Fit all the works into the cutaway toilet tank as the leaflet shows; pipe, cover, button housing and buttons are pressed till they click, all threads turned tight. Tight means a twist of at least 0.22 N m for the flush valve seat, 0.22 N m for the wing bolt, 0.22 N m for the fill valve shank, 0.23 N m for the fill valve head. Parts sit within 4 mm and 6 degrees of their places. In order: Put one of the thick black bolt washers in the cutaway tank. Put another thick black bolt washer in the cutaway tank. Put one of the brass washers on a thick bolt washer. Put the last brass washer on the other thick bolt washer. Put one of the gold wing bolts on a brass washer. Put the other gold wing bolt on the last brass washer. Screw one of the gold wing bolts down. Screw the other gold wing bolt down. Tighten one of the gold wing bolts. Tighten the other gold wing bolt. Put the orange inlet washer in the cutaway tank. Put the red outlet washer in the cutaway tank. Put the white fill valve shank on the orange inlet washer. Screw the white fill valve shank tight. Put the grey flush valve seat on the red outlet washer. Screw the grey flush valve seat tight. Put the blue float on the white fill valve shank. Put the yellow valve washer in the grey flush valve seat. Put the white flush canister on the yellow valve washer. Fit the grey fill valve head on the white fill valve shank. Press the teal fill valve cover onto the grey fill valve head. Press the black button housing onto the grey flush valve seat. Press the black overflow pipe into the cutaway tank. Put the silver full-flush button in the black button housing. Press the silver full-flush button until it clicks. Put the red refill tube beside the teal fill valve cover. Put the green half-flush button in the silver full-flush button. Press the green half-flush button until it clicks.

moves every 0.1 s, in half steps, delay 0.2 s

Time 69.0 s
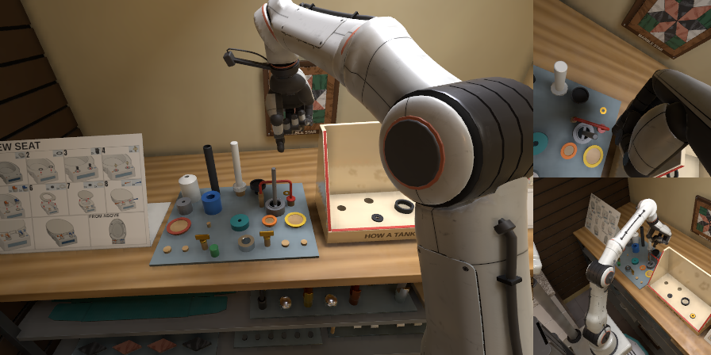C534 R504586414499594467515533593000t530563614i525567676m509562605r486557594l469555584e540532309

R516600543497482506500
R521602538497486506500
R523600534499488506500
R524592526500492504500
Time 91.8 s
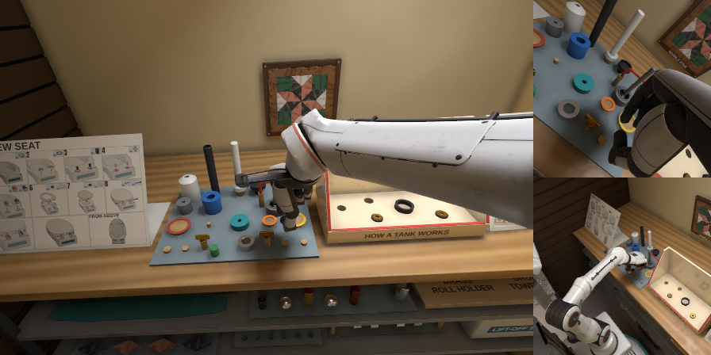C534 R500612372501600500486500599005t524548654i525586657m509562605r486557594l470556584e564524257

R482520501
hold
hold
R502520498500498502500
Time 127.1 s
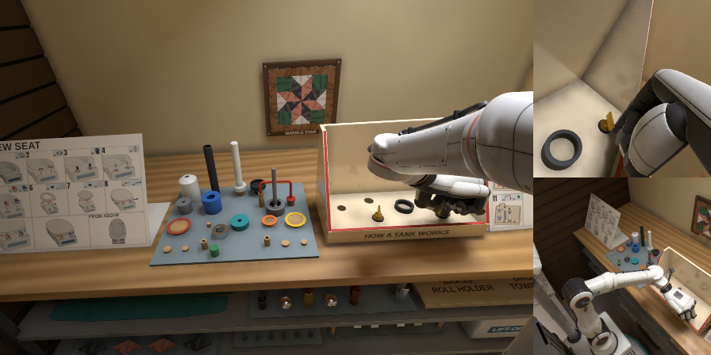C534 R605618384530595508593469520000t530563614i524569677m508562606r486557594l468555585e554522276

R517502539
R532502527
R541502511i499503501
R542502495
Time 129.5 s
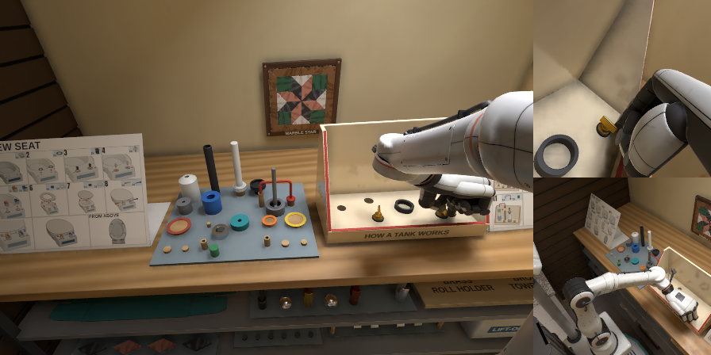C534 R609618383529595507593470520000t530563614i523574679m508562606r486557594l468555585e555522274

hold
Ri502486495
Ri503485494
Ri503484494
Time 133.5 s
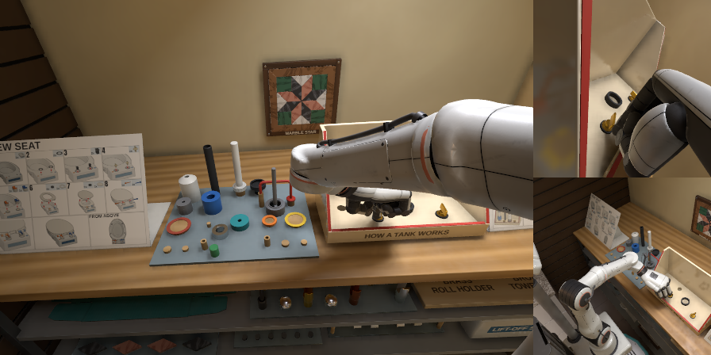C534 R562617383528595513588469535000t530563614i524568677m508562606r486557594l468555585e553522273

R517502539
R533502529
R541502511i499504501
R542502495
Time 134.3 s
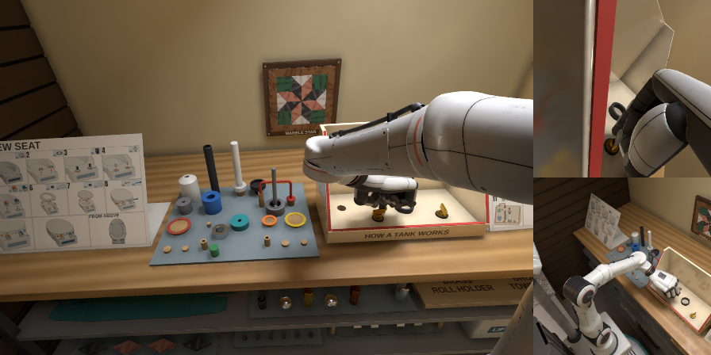C534 R571617388528595512588470536000t530563614i524569677m508562606r486557594l468555585e553522274

R473502468i500501500
R462502483
R458502501i501494498
R461502517i502489497
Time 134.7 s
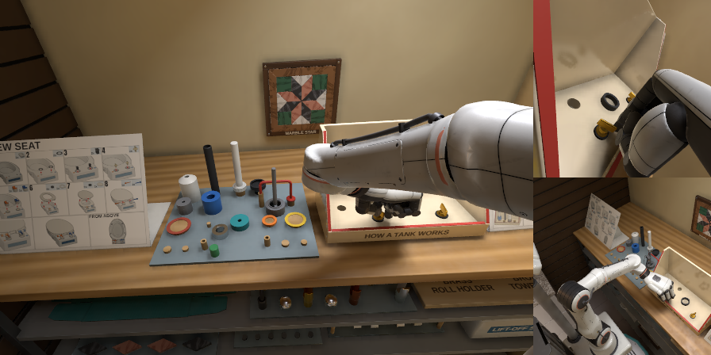C534 R567617381528595513588470535000t530563614i523576679m508562606r486557594l468555585e555522269

R473502532i501492498
R485502541i501493498
R506504544
R523502536
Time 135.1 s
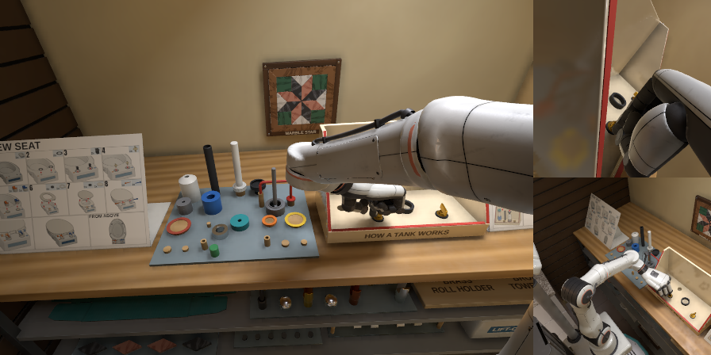C534 R561617386528595512588470535000t530563614i525567676m508562606r486557594l468555585e552522276

R536502521
R543502507i499503501
R541502487i499504502
R532502471i499505502
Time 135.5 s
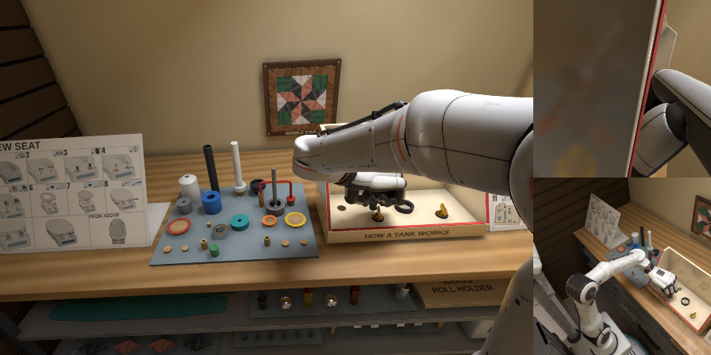C534 R567617391527595512589470536000t530563614i525565676m508562606r486557594l468555585e552523279

R515502461
R501502458i499504501
R483502461i500501500
R468502473i500499500
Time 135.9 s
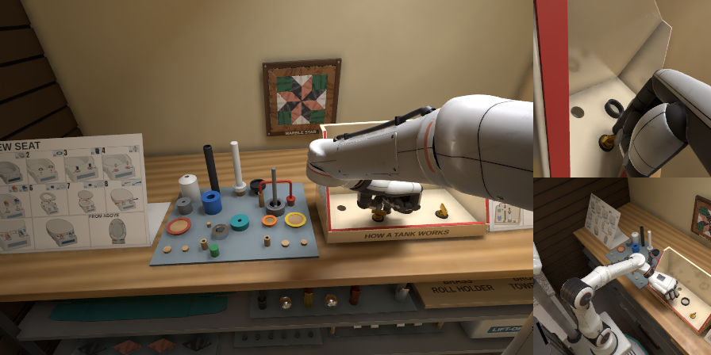C534 R571617384527595512588470536000t530563614i524571678m508562606r486557594l468555585e554522271

R459502491i500496499
R460502507
R468504525i500497499
R479504536i501495498
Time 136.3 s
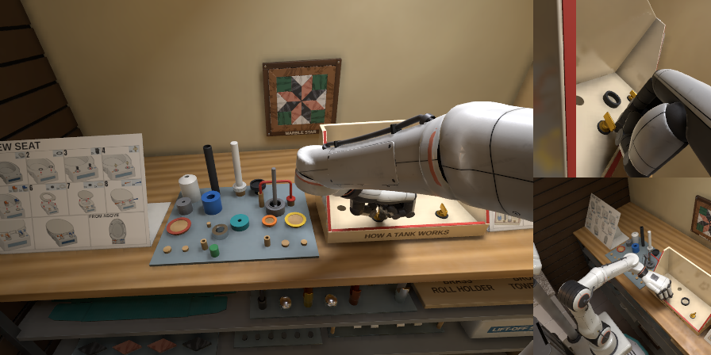C534 R563617382528595513588469535000t530563614i523573678m508562606r486557594l468555585e554522272

R496502543i501495498
R513502541
R531502530i500501500
R539502515i500501500
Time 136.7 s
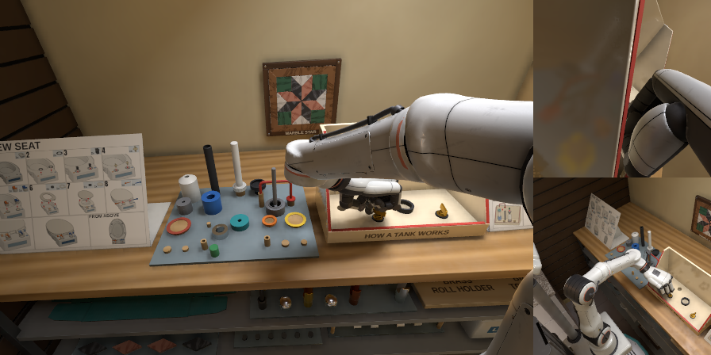C534 R562618390528595512588470536000t530562614i525563675m508562606r486557594l468555585e551523279

R542502497i499505502
R538502479i499506502
R525502466i499503501
R511502459i499505502
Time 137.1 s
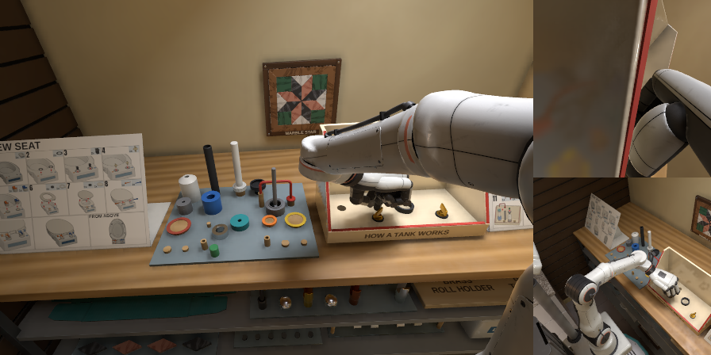C534 R570618390527596512589470536000t530562614i525564676m508562606r486557594l468555585e553522277

R493502458
R475502464i499504501
R462502479
R459504495i500499500
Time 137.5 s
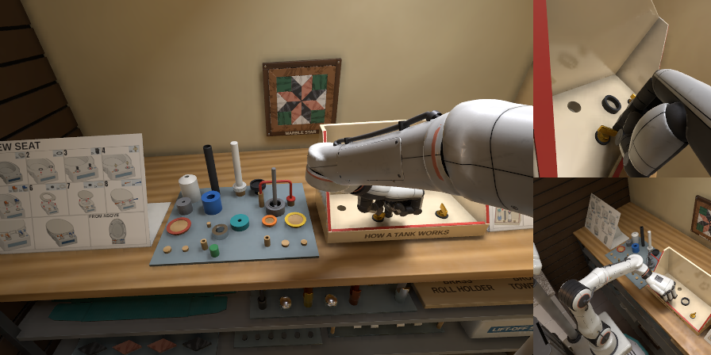C534 R569618382528595513588470536000t530563614i524572678m508562606r486557594l468555585e555522270

R463504517i499500500
R470502531i500498500
R485502541
R502504548i501494498
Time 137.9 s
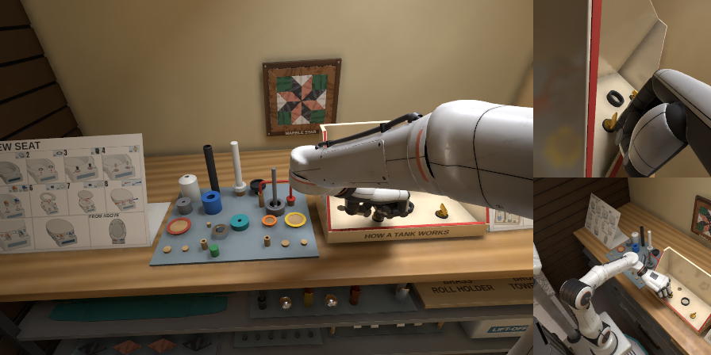C534 R562618383528595512589470535000t530563614i523576679m508562606r486557594l468555585e553522274

R521504540i501494498
R536502525
R541502507
R541502489i500501500
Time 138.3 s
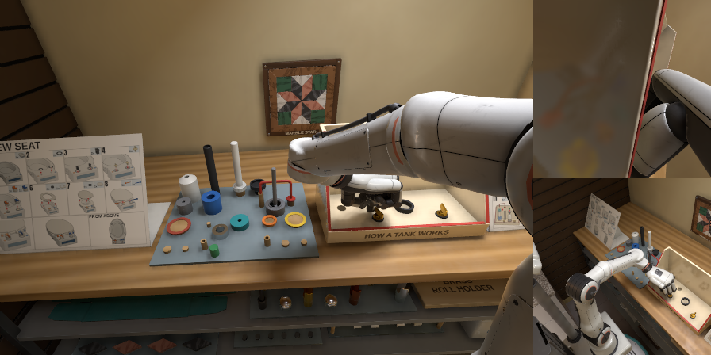C534 R565618391528595511589470536000t530562614i525563675m508562606r486557594l468555585e551523280

R532502473i500501501
R521502462
R503502458i499503501
R487502459i499501500
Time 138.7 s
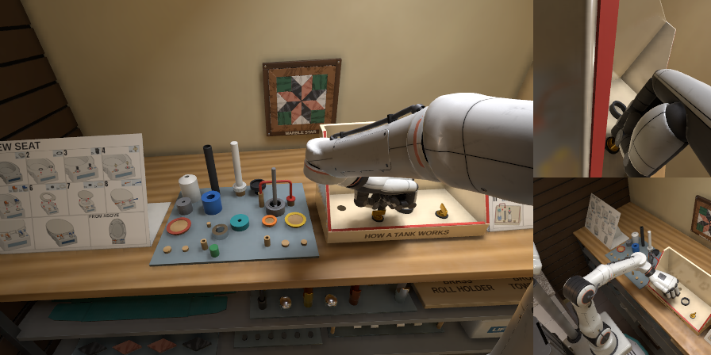C534 R571618387527595512588470536000t530563614i525564675m508562606r486557594l468555585e553522274

R476502472
R473502486i500498499
R476502498i500499500
R482502503i500497499
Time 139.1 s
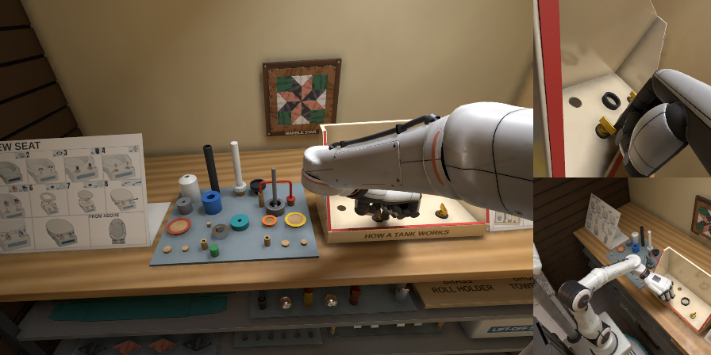C534 R567618381528595513588469535000t530563614i524569677m508562606r486557594l468555585e555522270

R490504503i501493498
Ri500497499
Ri500496499
Ri501493498
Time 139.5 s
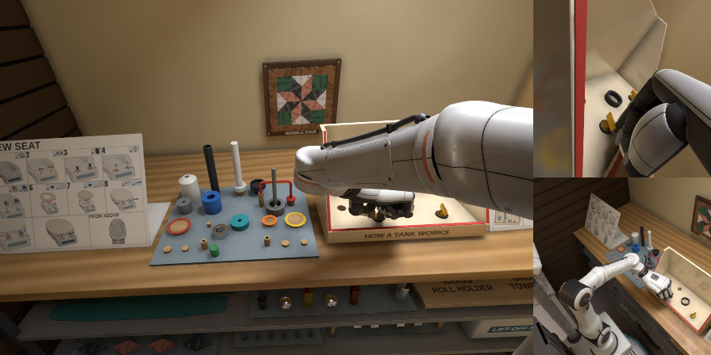C534 R565618382528595512589470535000t530563614i524573678m508562606r486557594l468555585e554522271

R498502500i501492497
R502500498
R506494498i501492497
R504478498i500497499
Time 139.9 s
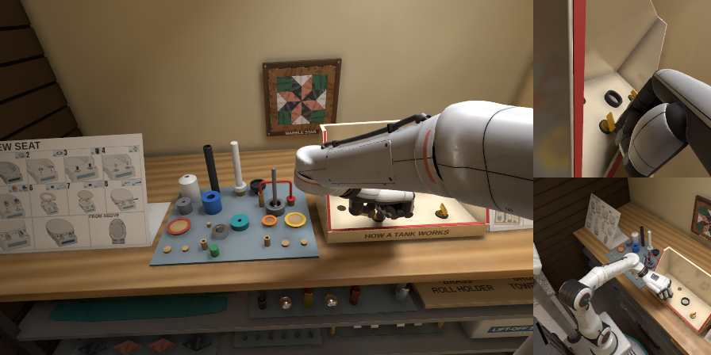C534 R565618381528595512589470535000t530563614i524568677m508562606r486557594l468555585e554522271

R504462500498500502500i500498499
R514458497495502510500i500498499
R527468490492502521500i500501500
R541478481490504527500i500502501
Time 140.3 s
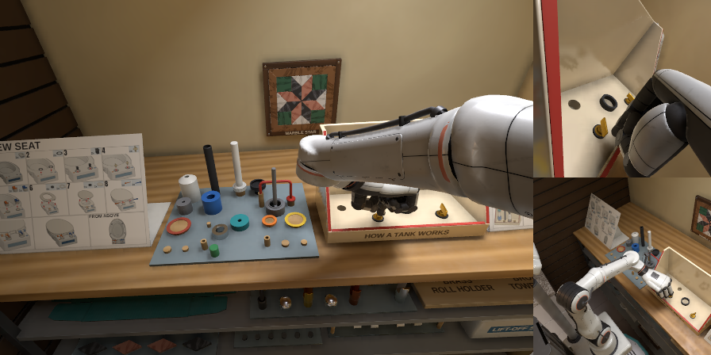C534 R567611381525596510590473535000t530562614i525563675m508562606r486557594l468555585e556522267

R544486472490504529500
R540488473490502525500
R534486479494502519500i499503501
R521492488497502510500
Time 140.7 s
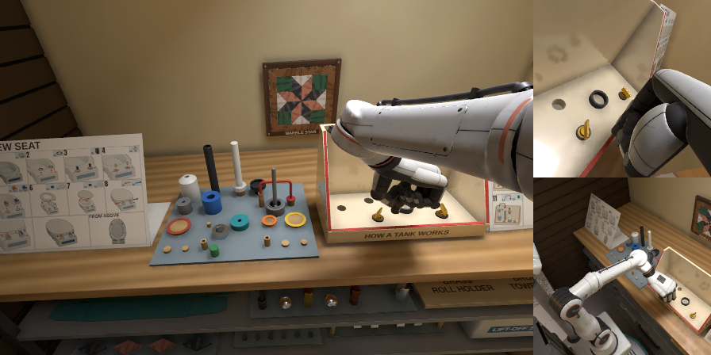C534 R574608375505600502594495535000t530562614i525565676m508562606r486557594l468555585e556523257

hold
hold
hold
hold
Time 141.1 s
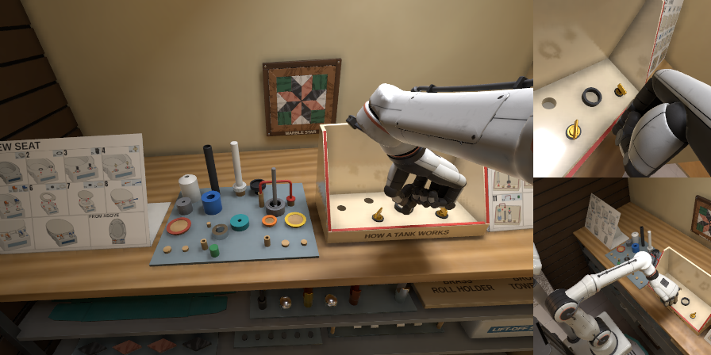C534 R577606373500600501594500534000t530563614i524568677m508562606r486557594l468555585e556524256

hold
R502504498
hold
hold
hold
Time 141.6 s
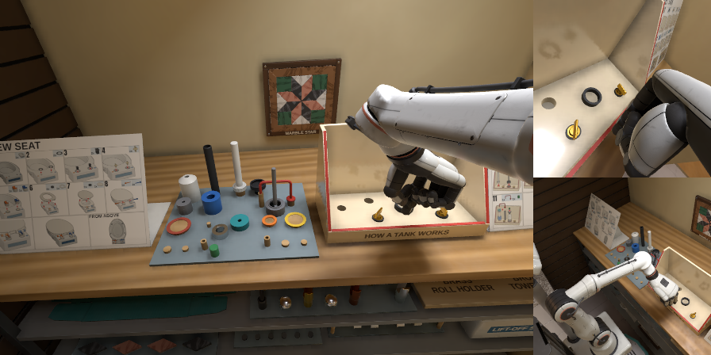C534 R577607373500600501594500534000t530563614i524568677m508562606r486557594l468555585e556524255

Rt500500503i500505502
Rt499498525i498523506m500501516
Rt495474554i500550506m498519547
Rt493442557i506563501m499561566l501500500
Rt493428532i509552495m501580550
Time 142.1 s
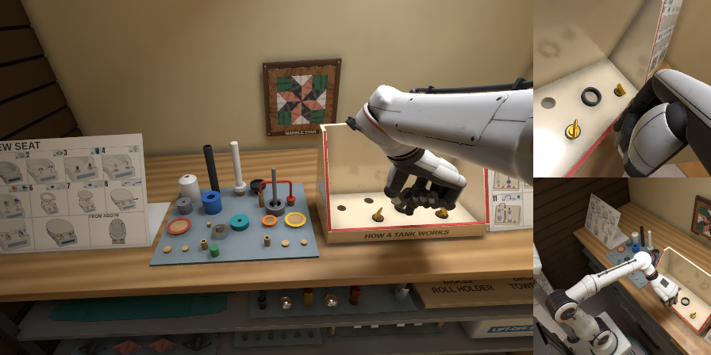C534 R577607373500600501594499534000t528558644i523593682m508564628r486557594l468555585e556524255

Rt497451507i509531494m502558520l501501500
Rt499478497m502531502
Rt500492498m501512500
Rl501500500
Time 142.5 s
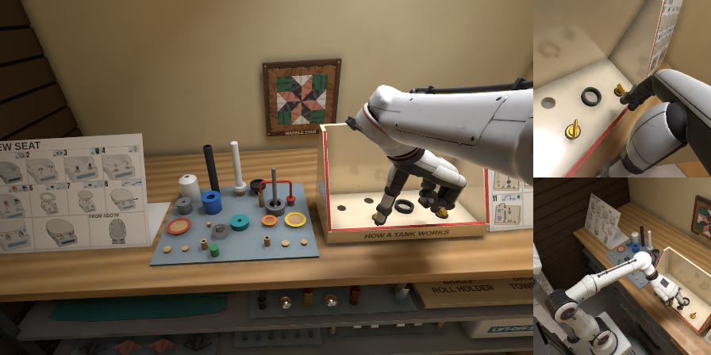C534 R577607373500600501594499534134t522489676i533646678m508642678r486557594l469556585e556524256

Rm500502500
hold
R502502502500498500500t500510502i500495501m500495500
R506500503500494498500t500512502i500489501m500489500
R508498503500490498500t500512501i500489500m500489500
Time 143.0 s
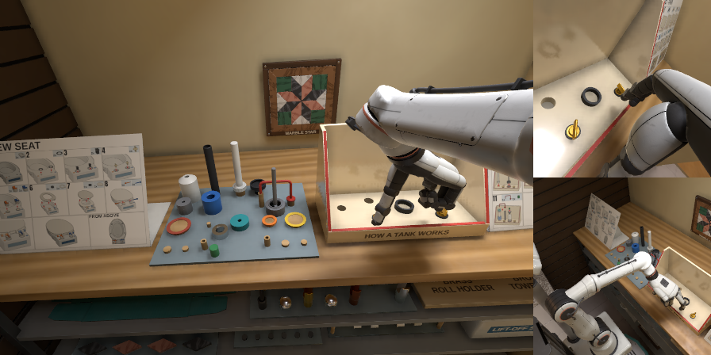C534 R577607373500600501594499535136t522487676i534646678m509648678r486557594l470556585e556524255

R512496503500486498500t500510500m500489500
R514494505500482498500t500509499i500493499m500488500
R515494507500478498500t500510500i500489500m500488500
R515494507500478498500t500510500i500488500m500488500
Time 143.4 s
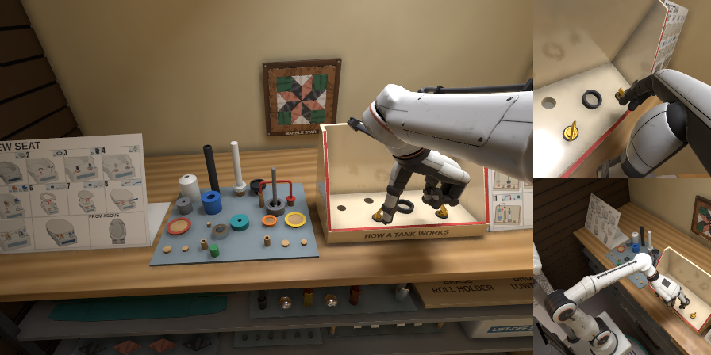C534 R579605374502600500590498544108t522503677i534633678m509632678r486557594l470556585e555524253

R515494507500478498500t500511500i500488500m500488500
R515494507502476498500t500509500i500488500m500488500
R515496507502476496500t500509500i500488500m500488500
R514496505502476496500t500509500i500488500m500488500
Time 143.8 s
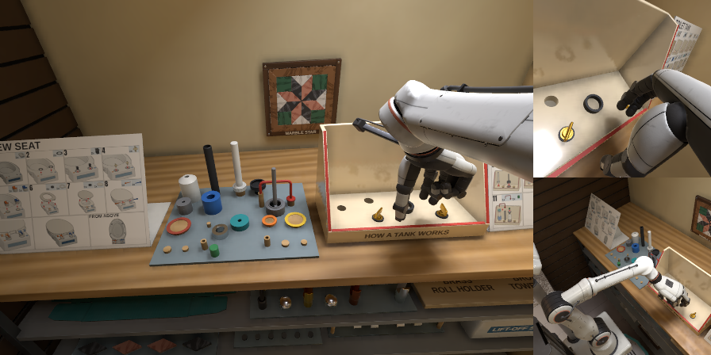C534 R583604376503600500580498560079t522516677i534617678m509616678r486557594l470556585e554525250

R514496505502476496500t500509500i500488500m500487500
R515496507502474498500t500509500i500488500m500487500
R515498507500474498500t500510500i500488500m500487500
R515498507500476498500t500510500i500489500m500494500
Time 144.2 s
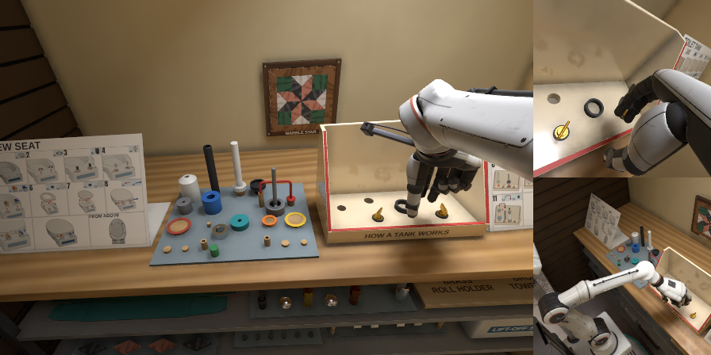C534 R586603377506600501567496574052t522527677i534601678m509600678r486557594l470556585e552525248

R515498507502474496500t500511500i500494500m500494500
R514498505502474496500t500501500i500499500m500498500
R514498505502472498500t500500499i500499499m500497499r500501499l500500499
R515500507500472498500t500503500i500498500r499500500
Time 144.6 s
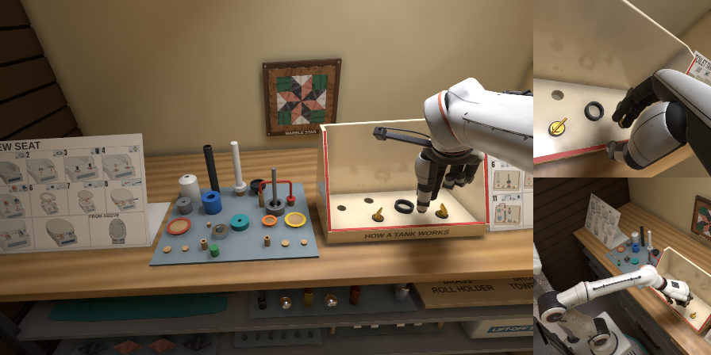C534 R589602379508600501551495586032t522538677i534591678m509591678r486557594l470556585e549526247

R517500507500472498500t500506500m500499500
R515502507502472498500
R515500507502472496500t500502500i500499500
R516502505500470496500t499502500
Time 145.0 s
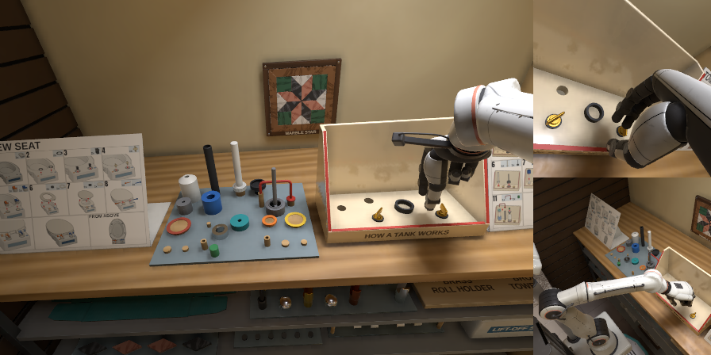C534 R592602380509600503532494595027t522541677i534590678m509590678r485557594l470556584e547525249

R516502505500468496500
R517504507500468498500i500501500
R519502506500468498500
R519504506500468496500
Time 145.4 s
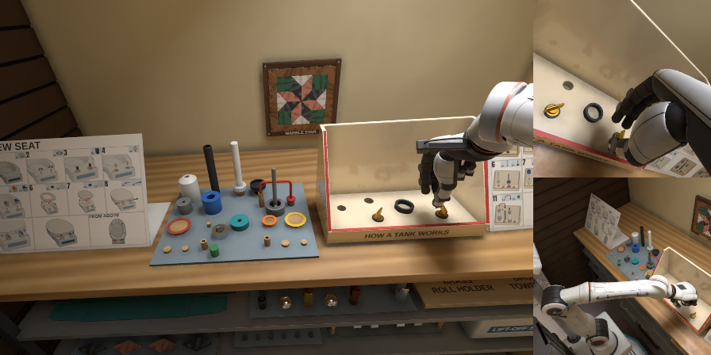C534 R596602382511599505508494599025t521543677i534589678m509589678r485557594l470556584e546524254

R517504507502468496500
R517506507500466496500
R519508506500466498500
R519510508500466498500
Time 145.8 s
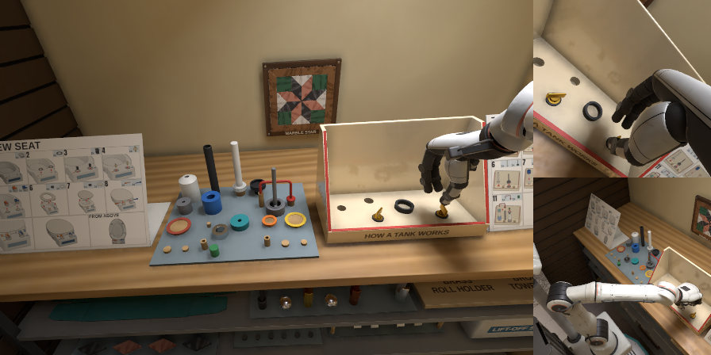C534 R599602383513599507484495599025t521543677i534590678m509589678r485557594l470556584e548523260

R519512506500466496500
R519514506500464496500
R519514506500464496500
R519518508500464496500
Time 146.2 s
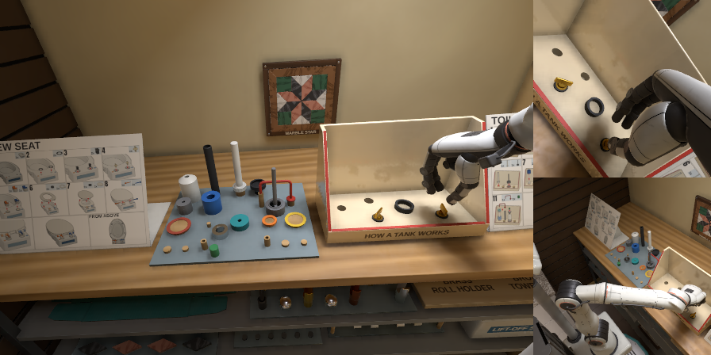C534 R603604385513599511458496591025t521543677i534590678m509589678r485557594l470556584e553522269

R517520509500464496500
R517524507498464496500
R515526507498466496500
R510528505500470498500
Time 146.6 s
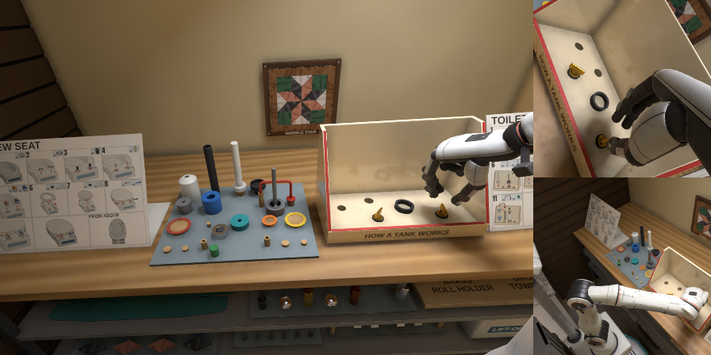C534 R607608387513598514435498576025t521543677i534590678m509589678r485557594l470556584e561523278

R508526503500474498500
R504518500500484498500
R502508500
hold
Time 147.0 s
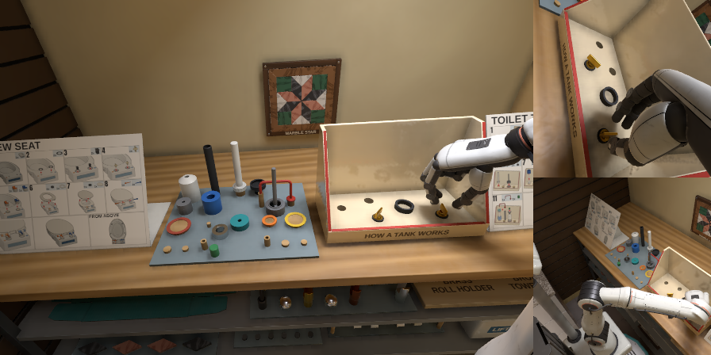C534 R609613388512598516421500562025t521543677i534590678m509589678r485557594l470556584e566524285

R500500500498500500500
hold
R500502500500500500500
R500510498
